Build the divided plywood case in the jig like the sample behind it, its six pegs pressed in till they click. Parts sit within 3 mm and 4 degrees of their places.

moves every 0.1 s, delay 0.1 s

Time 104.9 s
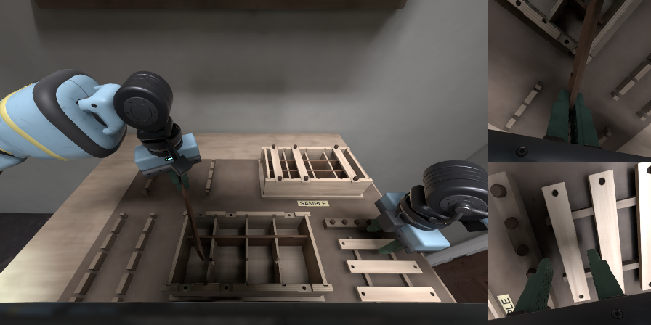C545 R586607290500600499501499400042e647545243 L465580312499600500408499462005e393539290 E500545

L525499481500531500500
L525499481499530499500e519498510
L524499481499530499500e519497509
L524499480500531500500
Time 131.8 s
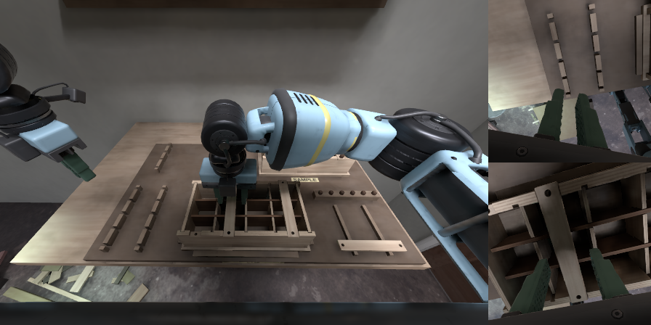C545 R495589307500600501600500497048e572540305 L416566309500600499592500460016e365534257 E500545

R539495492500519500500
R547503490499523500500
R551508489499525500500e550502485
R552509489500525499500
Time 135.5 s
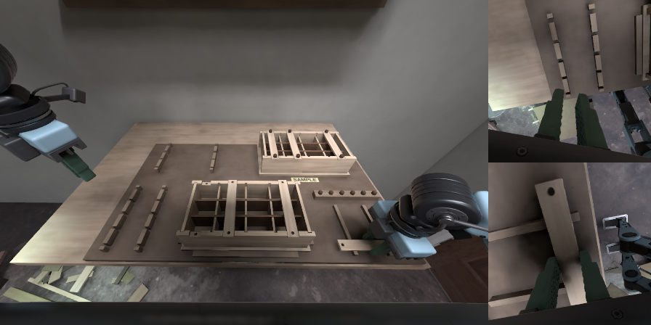C545 R585613289501600499500499400025e646548244 L416566309500600499592500460016e365534257 E500545

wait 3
R500495500
R500488500
R500479500
R499471500
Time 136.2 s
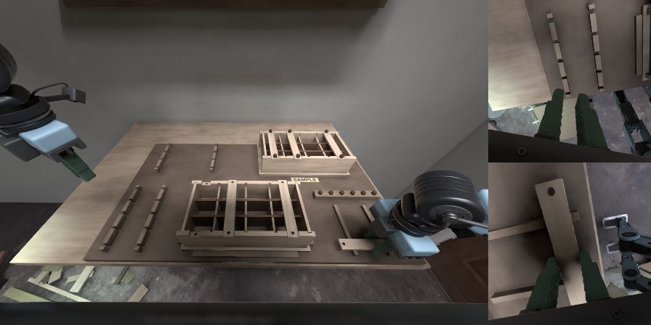C545 R585611289501600500500500400025e647547244 L416566309500600499592500460016e365534257 E500545

R497463500500499500500
R493460500499497500500e498488509
R485465502499494500500
R476473504500491500500
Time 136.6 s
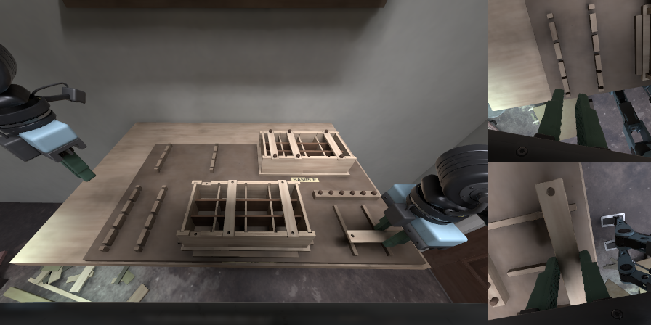C545 R584596289501600499502499400025e646543245 L416565309500600499592500460016e365534257 E500545

R466484506500486500500
R458492508500482500500
R452498509500481500500
R449500509500480500500
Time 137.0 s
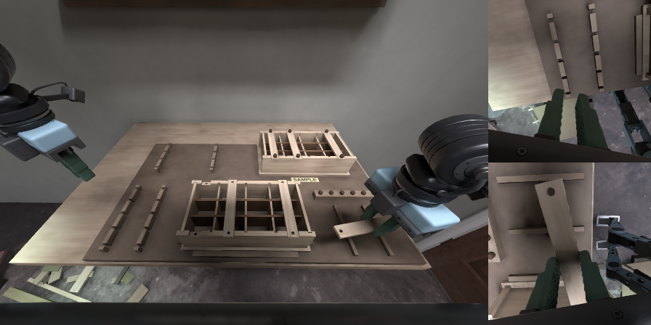C545 R572588291501600500519499402025e640541261 L416565308500600499592500460016e365534257 E500545

R449501509500480500500
R449501509500479500500e458497545
R449501509500479501500e455497540
R449501510500480501500e455498535
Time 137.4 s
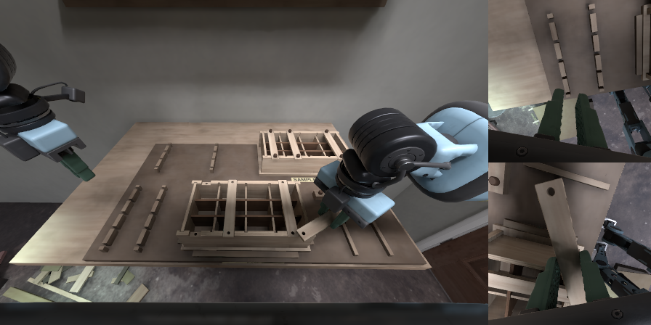C545 R550588295501600499547499412025e622540284 L416565308500600499592500460016e365534256 E500545

R449502509500480500500
R449501509501479500500
R449502509500479501500
R449501509500480501500
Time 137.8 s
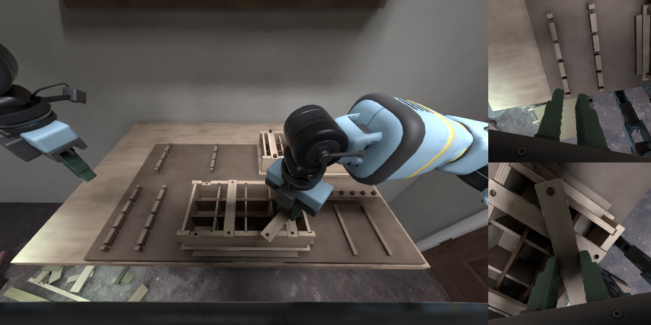C545 R525589299502600500575499434025e601540298 L416566309500600499592500460016e365534257 E500545

R449500509500480501500
R449501509500479500500
R449501509500479500500e451497508
R450501509500480501500e452496504
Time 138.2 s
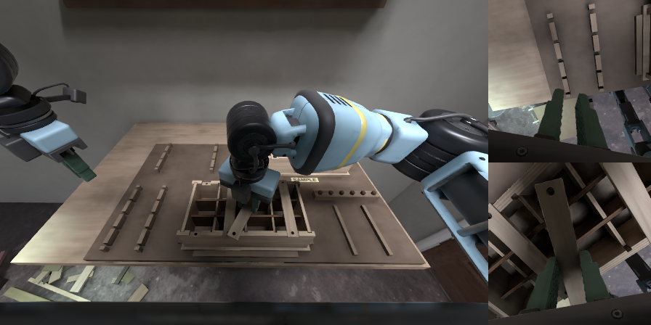C545 R502589303501600499592499461025e578541305 L416566309500600499592500460016e365534257 E500545

R453502509501481501500
R458504508501483501500
R466507506500486500500
R475507505500490500500
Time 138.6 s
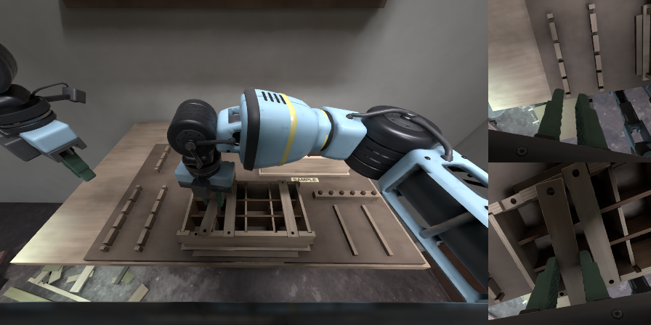C545 R481590306501600500599499489025e558540305 L416566309500600499592500460016e365534257 E500545

R485506503500494501500
R493505502500497501500
hold
R500502500
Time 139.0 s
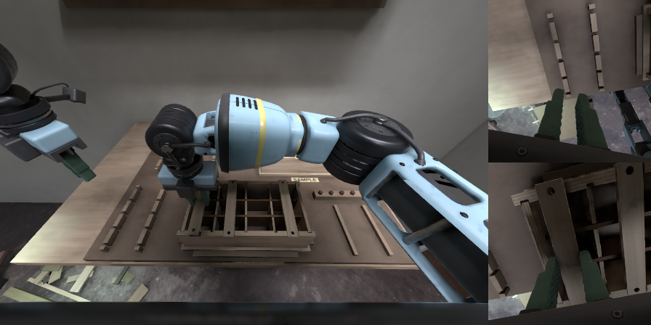C545 R473593308501600500600499500025e550541304 L416566309500600499592500460016e365534257 E500545

hold
hold
hold
R501501500
R501502500
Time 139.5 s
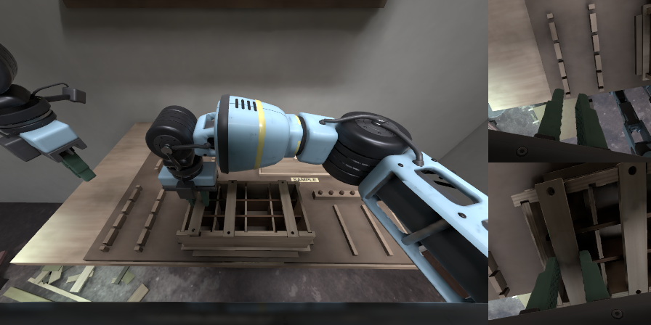C545 R473593308500600500600500500025e550542304 L416566309500600499592500460016e365534257 E500545

R500504500
R500505500
R500505500
R500505500
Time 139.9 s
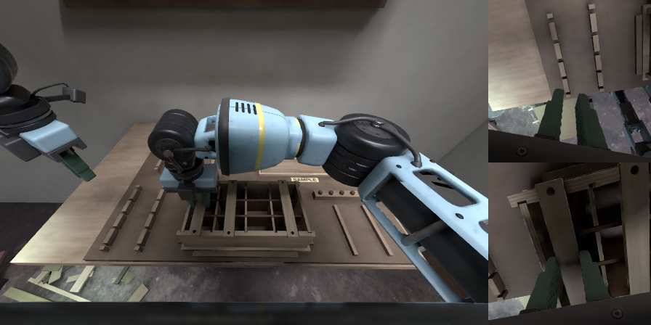C545 R474595308501600500600499500025e550543304 L416566309500600499592500460016e365534257 E500545

R500505500
R500504500
hold
hold
hold
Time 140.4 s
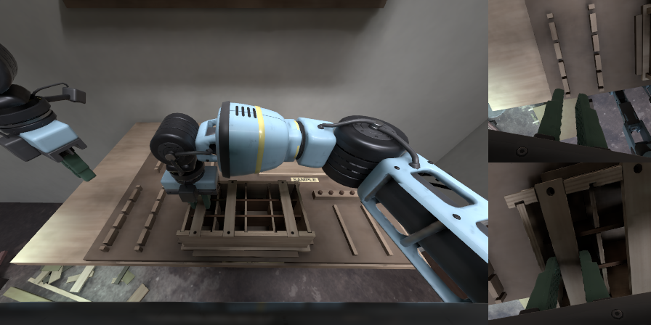C545 R473597308500600500600500500025e551544304 L416566309500600499592500460016e365534257 E500545

hold
hold
R500502500500500500510
R500502500500500500506
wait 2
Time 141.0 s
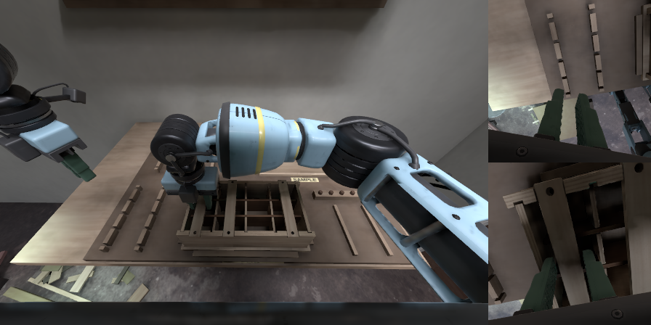C545 R474597307500600500600500500031e551544304 L416566309500600499592500460016e365534257 E500545

R500499500
R500497500
R501493500
R502487500
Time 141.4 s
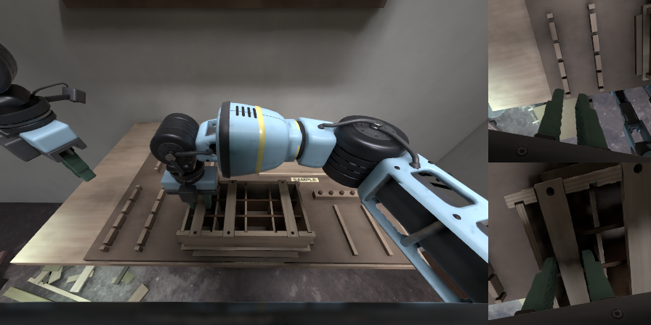C545 R474596308500600500600500500031e551544304 L416566309500600499592500460016e365534257 E500545

R508482502
R516481504
R527484506
R537490508
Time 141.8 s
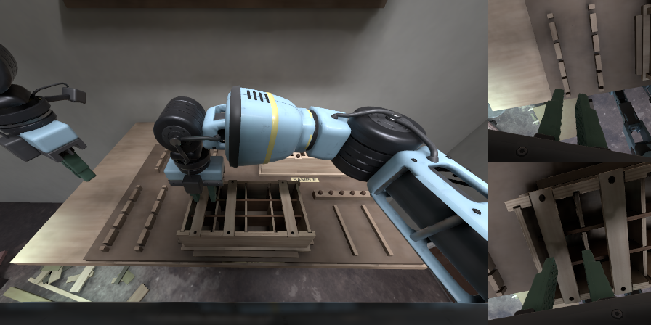C545 R479589309500600500600500500031e554540305 L416566309500600499592500460016e365534257 E500545

R545496510
R549501511
R551504511
R552504511
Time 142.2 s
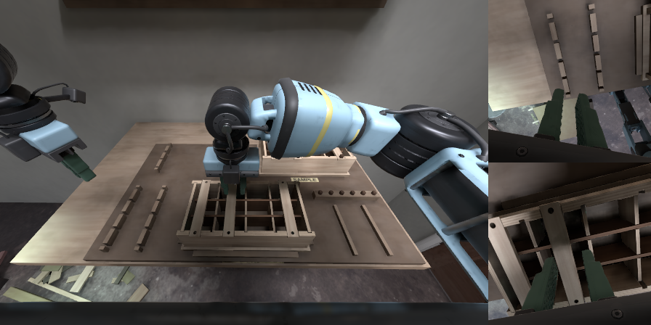C545 R499588313500600500600500500031e572540305 L416566309500600499592500460016e365534257 E500545

R552503512
R552504512
R552504511
R552504511
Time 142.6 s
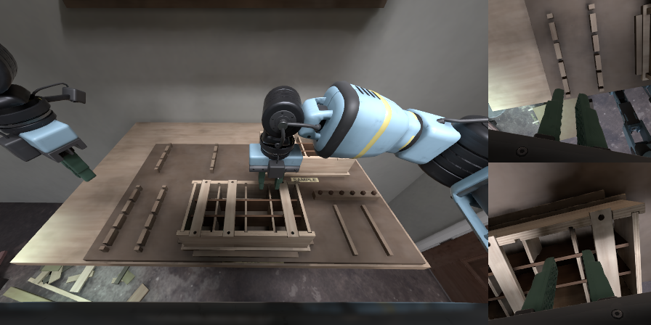C545 R522589319500600500600500500031e594542301 L416566309500600499592500460016e365534257 E500545

R552504512
R552504512e537499478
R551504511
R548505511
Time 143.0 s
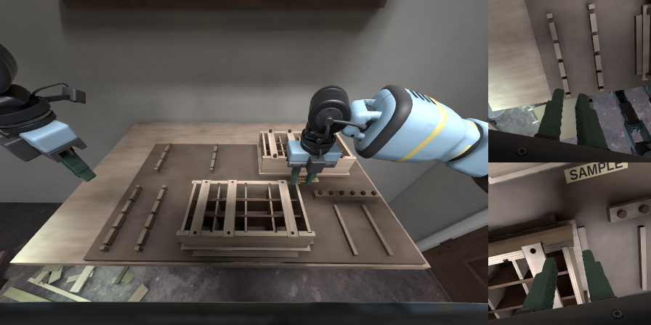C545 R545591324500600500600500500031e612543292 L416566309500600499592500460016e365534257 E500545

R543510510
R535515508
R524519505
R514520504
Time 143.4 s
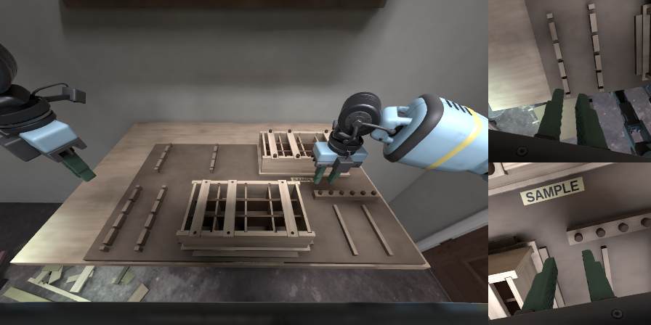C545 R562596328500600500600500500031e623545283 L416566309500600499592500460016e365534257 E500545

R507519502
R502514501
R500508500
hold
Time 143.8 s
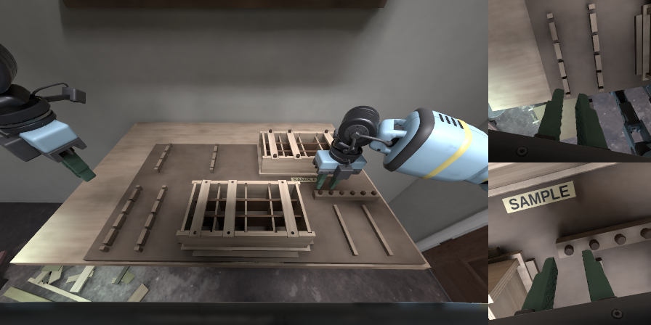C545 R565603329501600500600499500031e625548281 L416566309500600499592500460016e365534257 E500545

hold
R500500500
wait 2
R500504500500500500494
R500508500
R500513500
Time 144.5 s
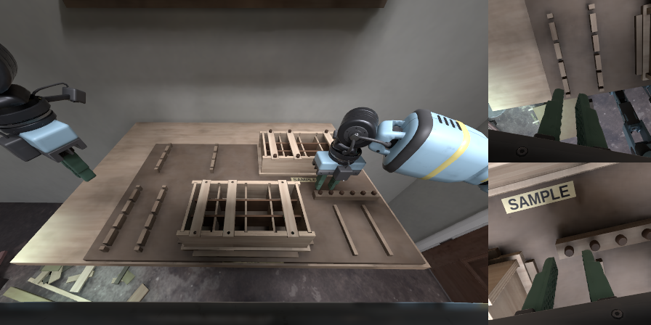C545 R565604329501600500600499500025e625549281 L416566309500600499592500460016e365534257 E500545

R499515500
R499513500
R500509500
R500505500
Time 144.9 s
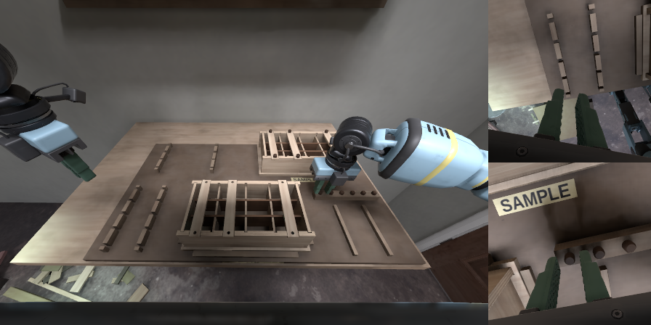C545 R564610329501600500600499500025e625551281 L416566309500600499592500460016e365534257 E500545

R500502500
hold
hold
R500500500500500500475
hold
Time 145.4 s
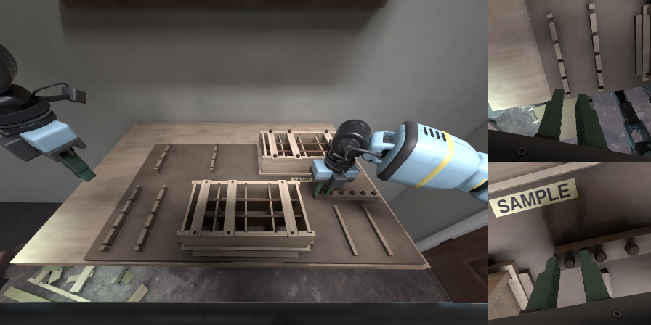C545 R564611329501600500600499500025e625552281 L416566309500600499592500460016e365534257 E500545

hold
hold
hold
hold
R500495500
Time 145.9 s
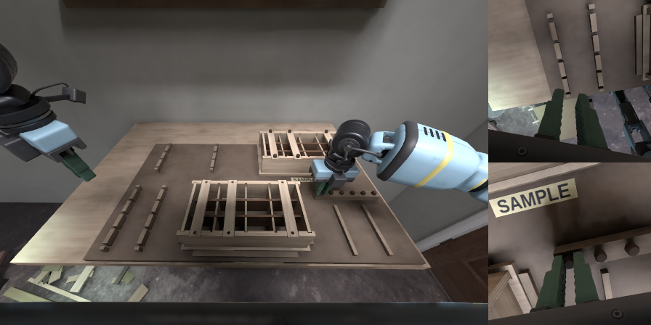C545 R564611329501600500600499500011e625552281 L416566309500600499592500460016e365534257 E500545

R500488500
R500478500e501487501
R500471499
R497464499
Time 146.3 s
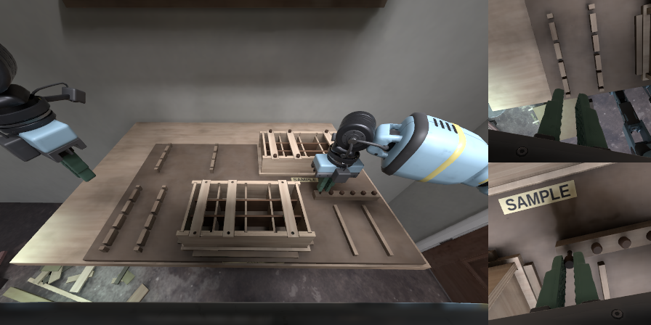C545 R564604328501600500600499500011e625549281 L416565308500600499592500460016e365534256 E500545

R492461499
R483465500
R474474500
R464484500
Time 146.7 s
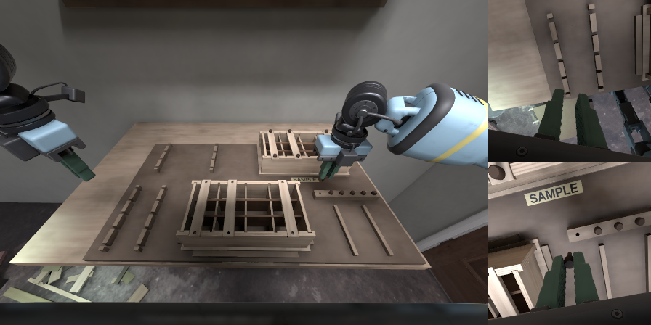C545 R559589328501600500600499500011e623543284 L416565309500600499592500460016e365534257 E500545

R456492499
R451497499
R449499500e462495523
R448499500
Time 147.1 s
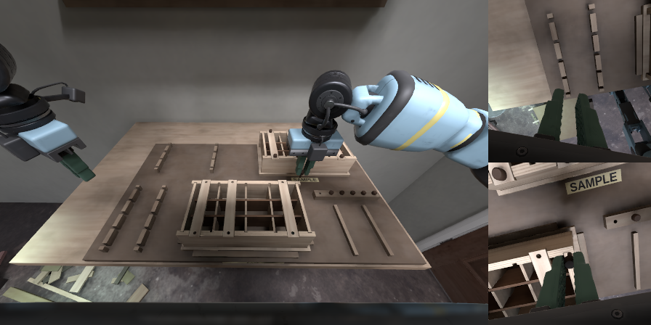C545 R542586328501600500600499500011e610540293 L416565308500600499592500460016e365534257 E500545

R448499500
R448500499
R449500499
R449499500
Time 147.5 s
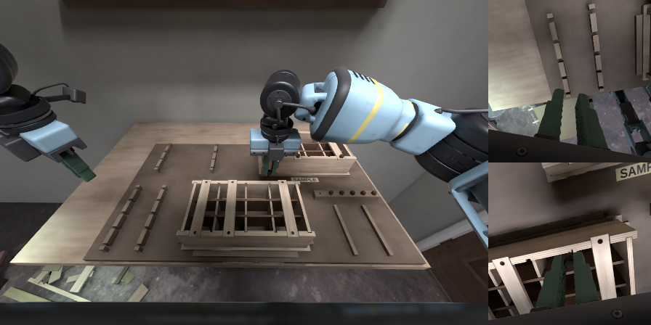C545 R517585327501600500600499500011e591539302 L416566309500600499592500460016e365534257 E500545

R449499500
R448499499
R449500499
R452502500
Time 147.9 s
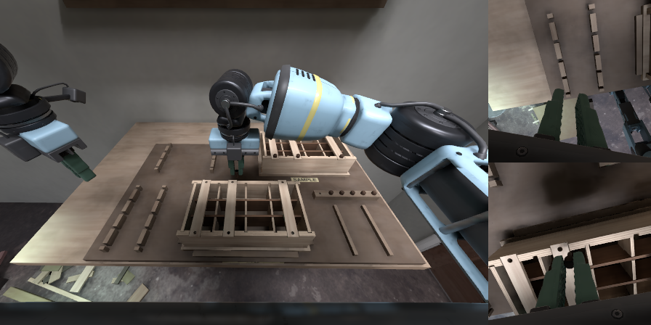C545 R494585327501600500600499500011e570538305 L416566309500600499592500460016e365534257 E500545

R457503500
R465505499
R474506499
R485506500
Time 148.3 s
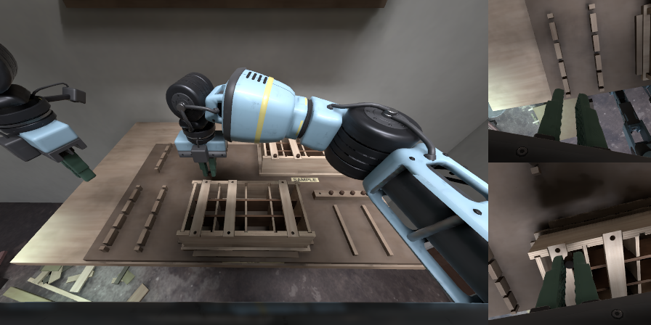C545 R477587327501600500600499500011e551538304 L416566309500600499592500460016e365534257 E500545

R493505501
R498504501
hold
hold
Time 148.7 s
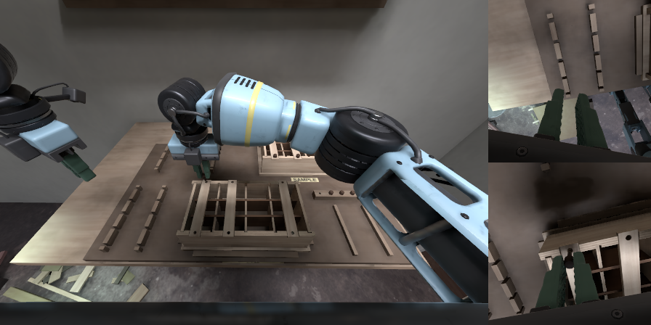C545 R473589327501600500600499500011e546539303 L416566309500600499592500460016e365534257 E500545

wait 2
R500501500
R500503500
R500506500
R500507500
